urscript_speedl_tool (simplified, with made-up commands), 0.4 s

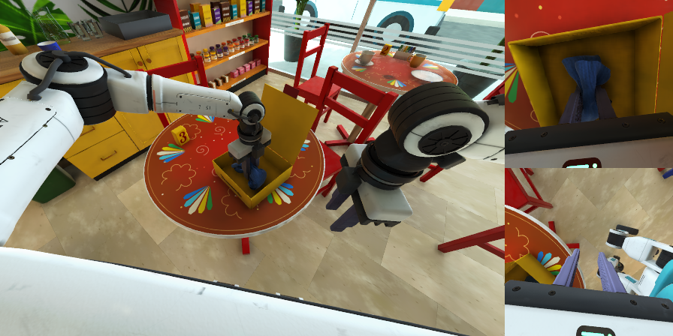R 188 368 152, -1 100 0, -8 0 -100, 40. L -6 484 361, 0 100 0, 75 0 66, 24. Base. Head 9 52. Camera 1254, 0 78 62, 100 0 0

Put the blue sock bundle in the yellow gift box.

right: speedl(in_tool([0.000, 0.000, 0.000, 0.00, 0.00, 0.00]), a=5)
right: rq_move(176)
left: speedl(in_tool([0.001, 0.000, -0.086, 0.00, 0.00, 0.00]), a=5)
left: rq_move(128)
set_base([0.000, 0.000, 0.000])
set_head([0.00, 0.00])
